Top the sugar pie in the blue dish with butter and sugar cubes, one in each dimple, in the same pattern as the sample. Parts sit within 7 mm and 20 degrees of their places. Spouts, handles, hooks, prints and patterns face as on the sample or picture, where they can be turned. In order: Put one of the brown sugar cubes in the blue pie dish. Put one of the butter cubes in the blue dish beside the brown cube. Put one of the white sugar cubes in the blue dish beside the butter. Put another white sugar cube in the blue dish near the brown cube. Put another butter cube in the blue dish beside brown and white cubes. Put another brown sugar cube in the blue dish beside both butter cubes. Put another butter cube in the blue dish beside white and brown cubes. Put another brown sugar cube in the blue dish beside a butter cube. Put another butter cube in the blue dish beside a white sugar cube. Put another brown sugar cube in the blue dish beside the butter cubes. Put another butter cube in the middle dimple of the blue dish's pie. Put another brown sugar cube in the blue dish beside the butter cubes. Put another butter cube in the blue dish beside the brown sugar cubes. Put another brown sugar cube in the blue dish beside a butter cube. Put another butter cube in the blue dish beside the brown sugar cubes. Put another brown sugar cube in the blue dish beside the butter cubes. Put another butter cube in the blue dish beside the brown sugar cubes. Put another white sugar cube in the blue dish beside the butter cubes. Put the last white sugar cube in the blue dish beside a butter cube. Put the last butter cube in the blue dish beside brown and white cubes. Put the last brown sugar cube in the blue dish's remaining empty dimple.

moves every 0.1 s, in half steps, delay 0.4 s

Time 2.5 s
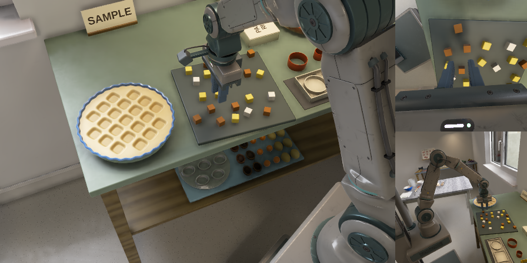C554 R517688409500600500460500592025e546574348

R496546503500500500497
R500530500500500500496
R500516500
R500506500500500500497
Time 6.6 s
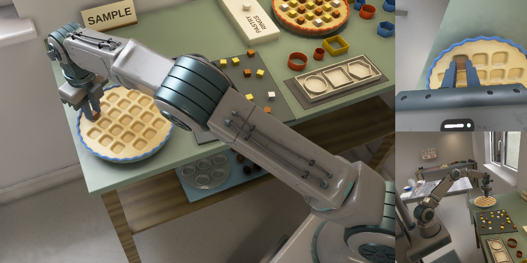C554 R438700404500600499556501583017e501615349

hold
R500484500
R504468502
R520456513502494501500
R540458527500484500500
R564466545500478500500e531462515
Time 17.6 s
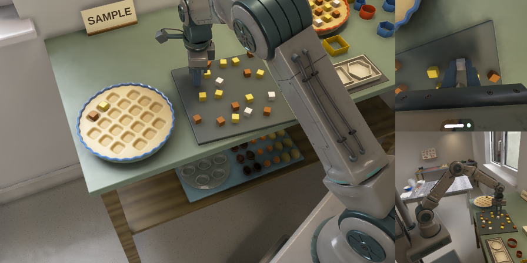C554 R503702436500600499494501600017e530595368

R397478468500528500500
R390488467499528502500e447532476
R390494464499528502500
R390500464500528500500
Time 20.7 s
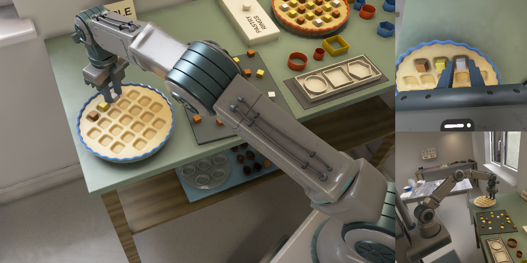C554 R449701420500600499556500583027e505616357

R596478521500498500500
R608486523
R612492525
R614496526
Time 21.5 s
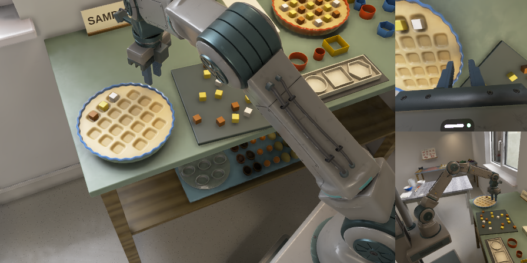C554 R478690426500600499555501583027e517598356

R595512523
R577518517
R559520514501500498500
R536520509
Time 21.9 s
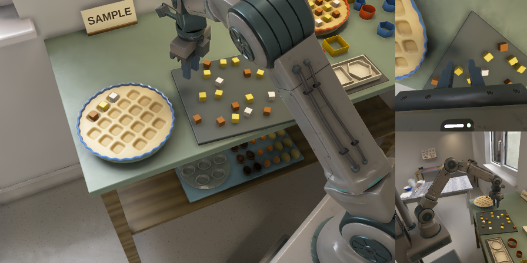C554 R502690432500600499555501583027e528590359

R519518503
R506512501
hold
hold
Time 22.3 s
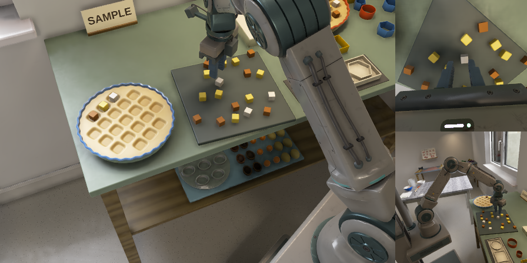C554 R517694435500600499555501584027e533588362

hold
R500514500500498500500
R500528500
R500534500
R500528500500500500497
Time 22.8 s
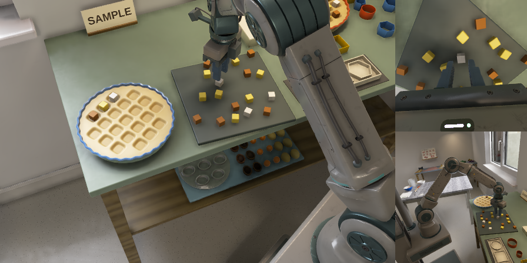C554 R519696435500600499555501584027e533589364

R500518500
R500510500500500500497
hold
R500500500500500500497
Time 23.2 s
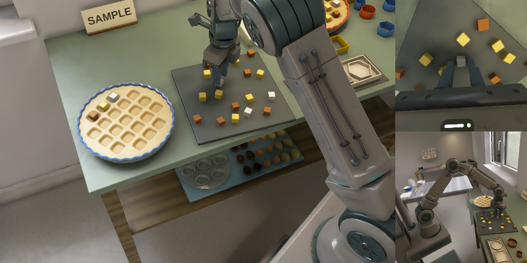C554 R519701435500600499554501584027e533591365

hold
R500500500500500500497
hold
hold
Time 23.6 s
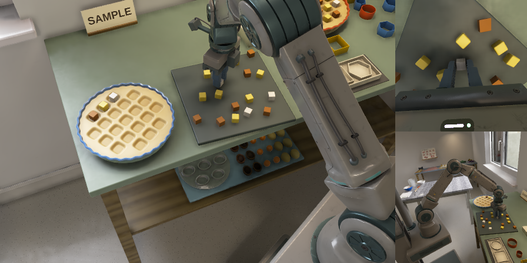C554 R519704435500600499554500584021e532592366

R500488500
R498474499
R493458496
R484448491
R461452476
R434462462
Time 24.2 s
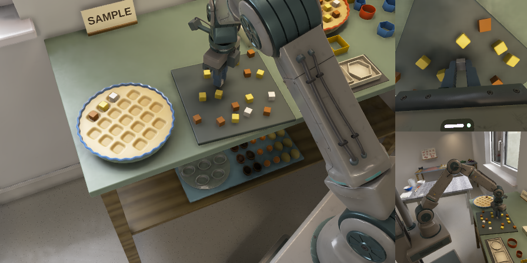C554 R519703435500600499554500584017e532592366

R413474450e470494456
R404480447500502500500
R399488442
R399494442
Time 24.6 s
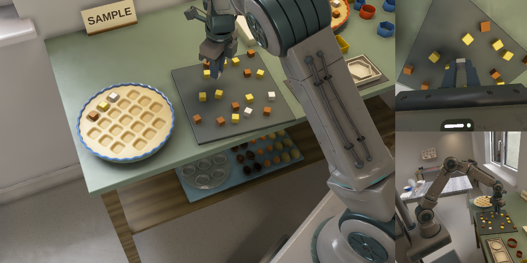C554 R515693433500600499554500584017e533588361

R399496442
R399498442
R399500442499502502500
R399502442e456526471
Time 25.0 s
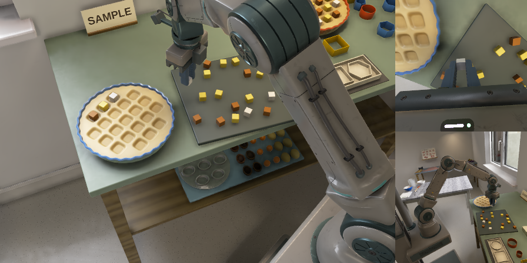C554 R495689422500600500555500584017e526587352

R400504445e455532470
R401506443
R410508448
R420510454
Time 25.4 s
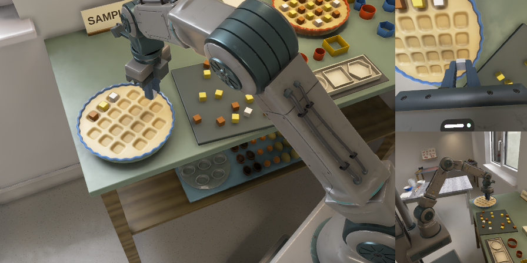C554 R473688409500600500555500583017e519590345

R433514463
R449516472500502500500
R468518480
R483516489
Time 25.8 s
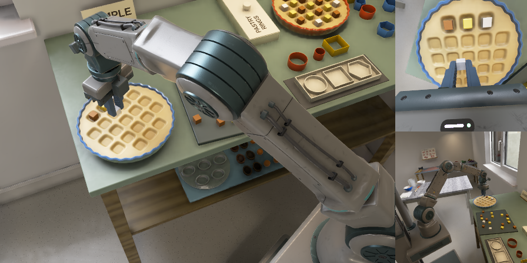C554 R453689398500600500555500583017e510597340

R495508497499500502500
R499502502
hold
hold
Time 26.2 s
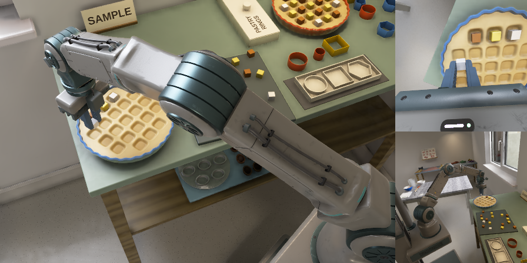C554 R441693391501600500556500583017e504604338

R502514501
R502526501
R502530501
R500524500
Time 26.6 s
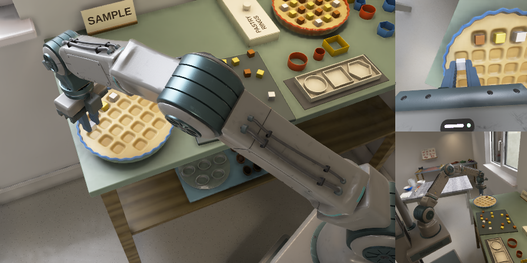C554 R440694391500600499556501583017e504604338

R500516500
R500508500500500500511
hold
R500500500
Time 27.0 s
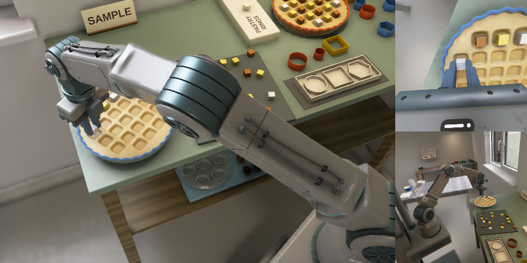C554 R441698391500600499556501583017e503606339

hold
hold
hold
R500484500
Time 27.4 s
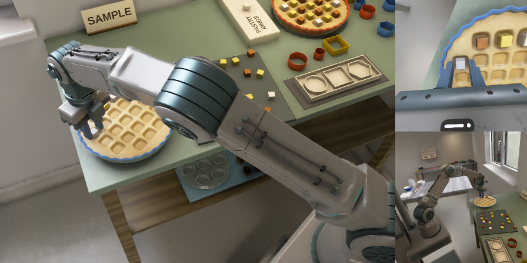C554 R441700391500600499556501583028e502607339

R504468502500498500500
R522458510500492500500
R546458521500486500500
R573466533500480500500e538452505
R592478544500476500500
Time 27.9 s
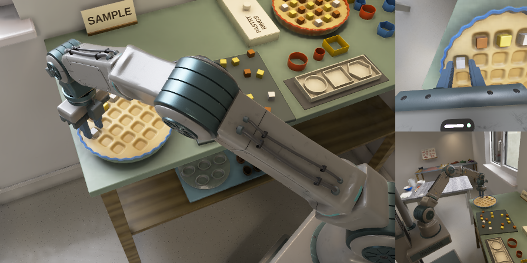C554 R440698391500600499556501583028e503606339

R603488550500476500500
R605492549500474500500
R605496549501474498500
R605500549501476498500
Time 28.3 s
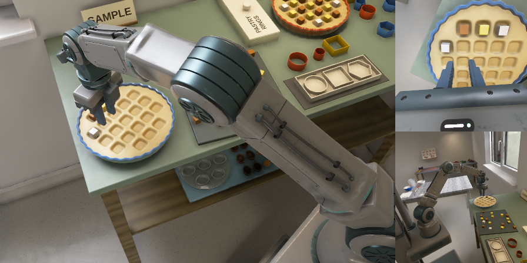C554 R452691396500600499546501589028e509598340

R605502551500476500500
R604504548500474500500e542480528
R600508546501474498500
R591512543501476498500
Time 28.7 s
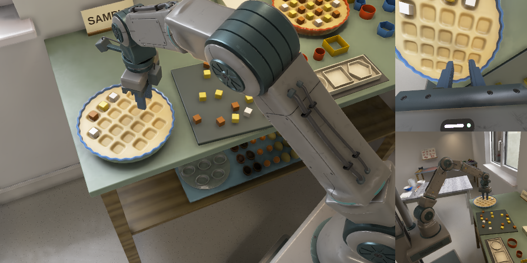C554 R474689407500600499528501596028e520589345

R576516535500476500500
R558520527500476500500
R536522518501480498500
R518520508501486498500
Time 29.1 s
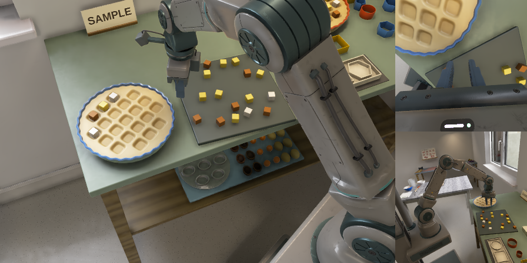C554 R496691417500600499510501600028e529584351

R506512501500492500500
hold
hold
R500514500
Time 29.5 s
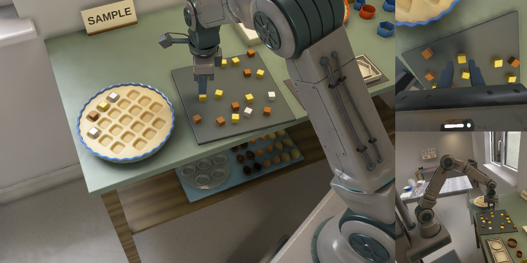C554 R507695422500600499494501600028e535584357

R502528501500498500500
R502534501
R502528501500498500497
R500518500500500500496
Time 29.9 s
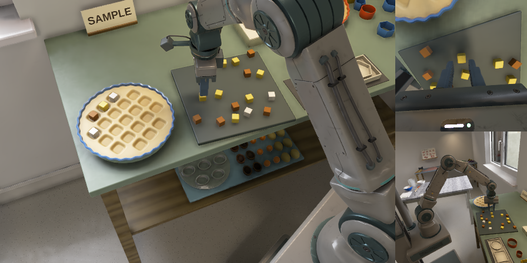C554 R507696422500600499491501600028e535584358

R500510500
R500502500500500500497
hold
R498500499500500500497
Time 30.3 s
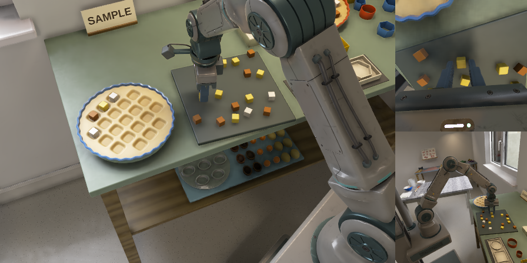C554 R508703422500600499490501600024e534587360

hold
R500500500500500500497
hold
hold
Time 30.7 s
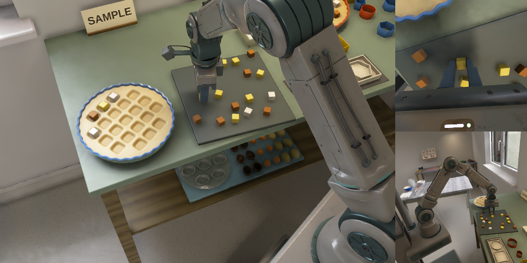C554 R508703422500600499490501600018e533587361

R500488500500500500496
R498474499500500500509
R495456497500506500500
R483446493500514500500
R457448483500522500500
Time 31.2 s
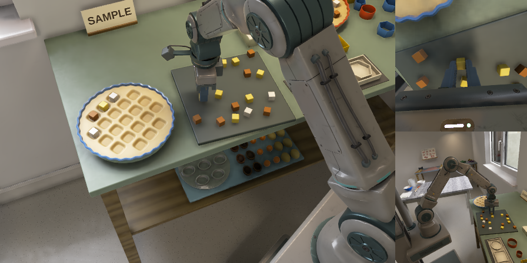C554 R508703422500600499490501600017e533587361

R427460471500524500500e468500462
R406474464500526500500
R394484460498526499500
R392492459498526499500
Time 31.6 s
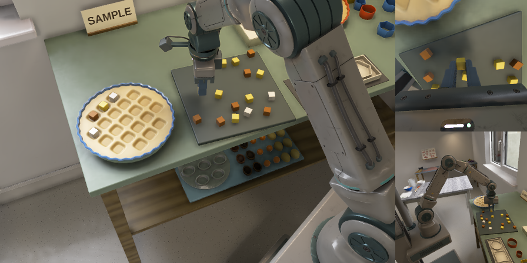C554 R506695421500600499495501600017e535584357

R391498461500526500500
R392500459502526501500
R394504460499526502500
R399508463499526502500
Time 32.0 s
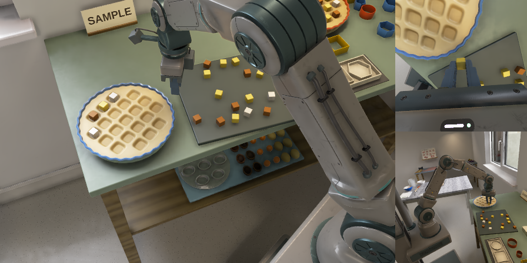C554 R490689415500600499512501599017e527586350

R411512467500524500500
R429514472500524500500
R445518479499524502500
R466518488499522502500e476526489
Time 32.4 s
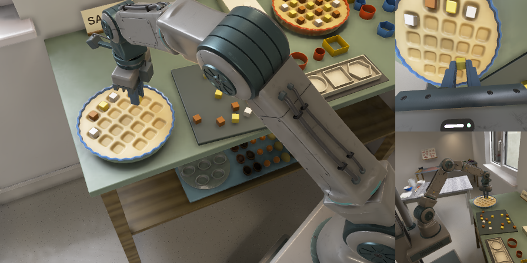C554 R464688406500600499533501594017e516593345

R483516493500516500500
R495510497
hold
R500500500
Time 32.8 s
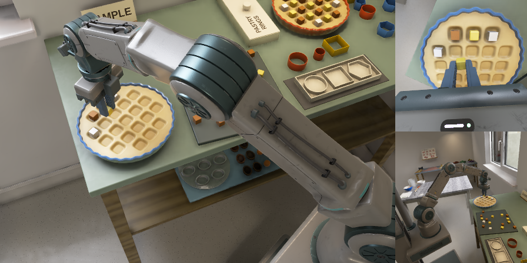C554 R448691400501600499550501587017e507602343

hold
R500502500
R500512500
R501524498
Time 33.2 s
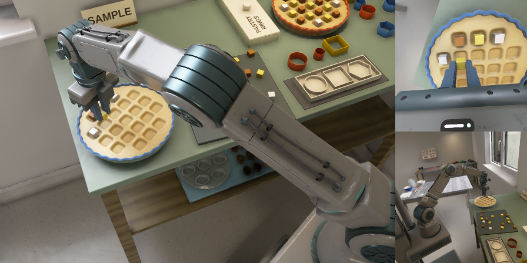C554 R446694399501600499556501583017e505604342

R501528498
R502526501
R502518501
R500510500500500500510
hold
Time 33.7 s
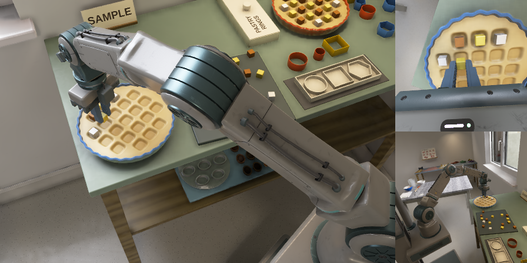C554 R446696399501600499556501583017e505605342

hold
hold
hold
hold
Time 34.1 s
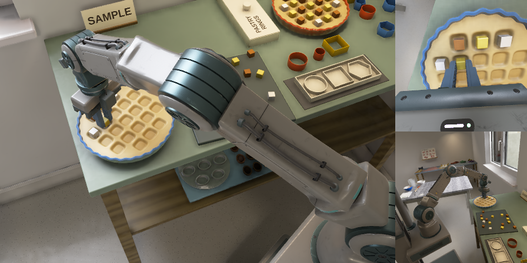C554 R446700399501600499556501583020e504607343

R500484500
R504468502500502500500
R521458503502506501500
R542460503500512500500
R571466505500516500500
R594478508500518500500
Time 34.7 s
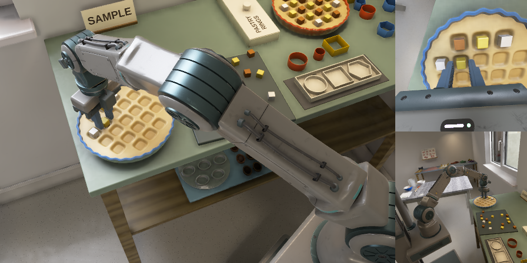C554 R446699399501600499556501583027e504606343

R609488510500520500500
R614494508500520500500
R616500509498520499500e546456491
R613502510498520499500
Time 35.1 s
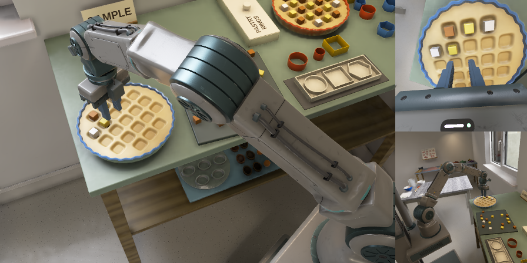C554 R455691399500600499562500578027e510597341

R604508509501520498500
R595512509501520498500
R579516507498518499500
R559520505498518499500
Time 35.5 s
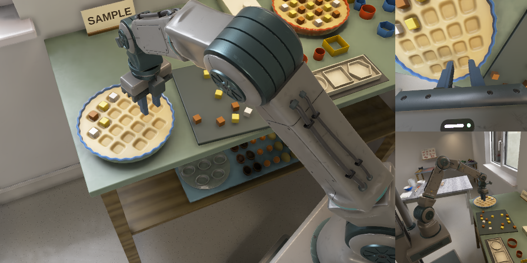C554 R479690401500600499573501568027e520586339

R535522503500516500500
R515520501501512498500
R504512500
R500504500500502500500
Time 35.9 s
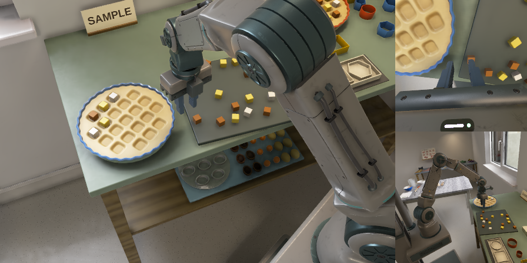C554 R499692403500600499582501557027e528580339

hold
hold
R500514500500498500500
R500530500
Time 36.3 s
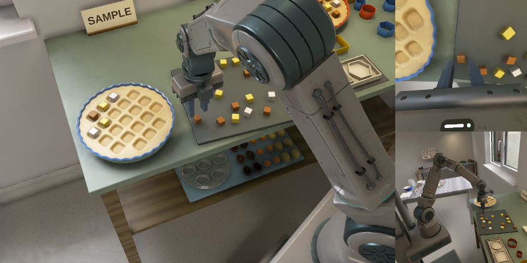C554 R504696403500600499587500549027e528581340

R500534500
R500528500500500500497
R500518500500498500496
R500510500
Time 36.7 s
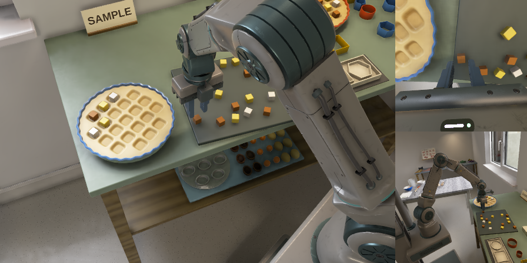C554 R504697403500600499587501550027e528581341

R500502500500500500497
hold
R500500500500500500497
hold
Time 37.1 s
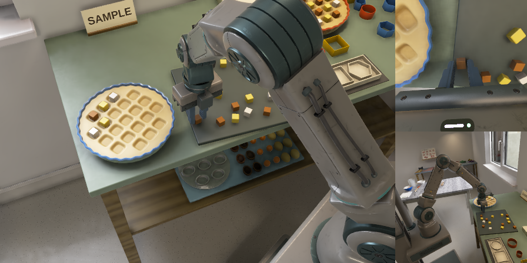C554 R504703403500600499586500550023e525584343

R500500500500500500497
hold
hold
R500488500500500500496
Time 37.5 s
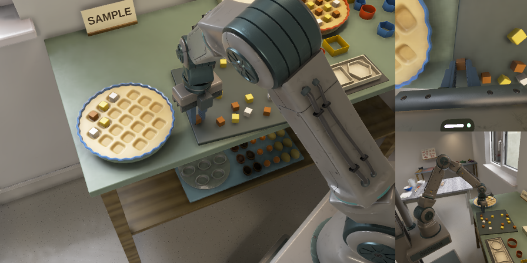C554 R504703403500600499586500550017e525584344

R500474500500500500509
R496456500500494500500
R484446500500488500500
R455448503500484500500e497496480
R425458504500482500500
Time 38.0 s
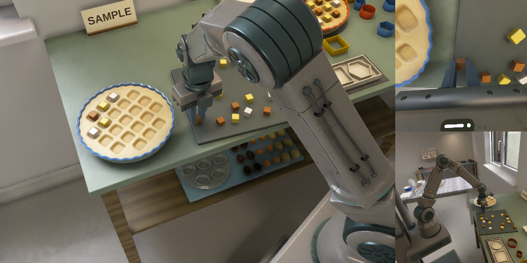C554 R504702403500600499586500550016e525584343

R400474507500482500500
R390486508500482500500
R386494508500480500500
R385500505502480501500
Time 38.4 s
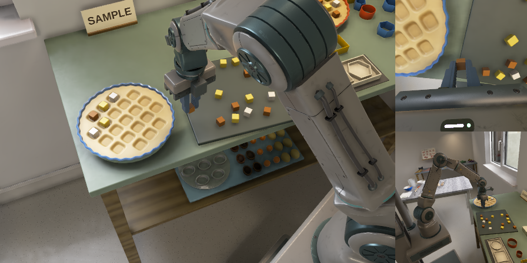C554 R497691403500600499581501558017e528581340

R394506506501480503500
R405510507499480502500
R424516506499482502500
R443520505502482501500
